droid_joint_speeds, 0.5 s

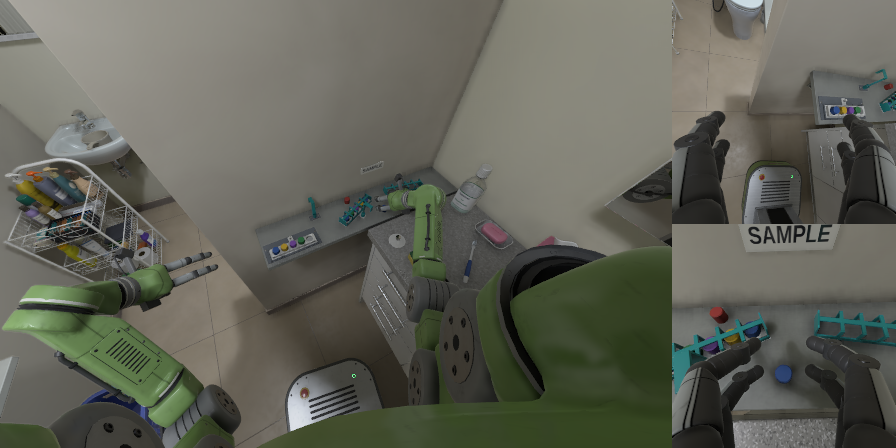R joints 29 -10 65 42 51 -73 66, 642 -380 966, 71 12 -70, 17 -99 0, 50, tips 18 -33 146, 18 33 147, -18 33 146, -18 -33 146. L joints 34 -17 40 117 151 151 -155, 448 288 1077, 55 -24 -80, 8 -94 34, 126, tips 18 74 147, 18 -74 147, -18 -74 147, -18 74 147. Torso joints 785. Base. Head -16 53. Camera 104 -21 1623, 58 -17 -80, -28 -96 0

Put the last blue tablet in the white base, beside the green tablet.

[0.00, 0.00, -0.03, 0.00, -0.01, 0.04, -0.03, 0.67, 0.000, 0.011, 0.000, 0.000, -0.011, 0.000, 0.000, -0.010, 0.000, 0.000, 0.011, 0.001, 0.00, 0.00, 0.00, 0.00, 0.00, 0.00, 0.00, 0.00, 0.000, 0.000, 0.000, 0.000, 0.000, 0.000, 0.000, 0.000, 0.000, 0.000, 0.000, 0.000, 0.000, 0.000, 0.000, 0.000, 0.00, 0.00]
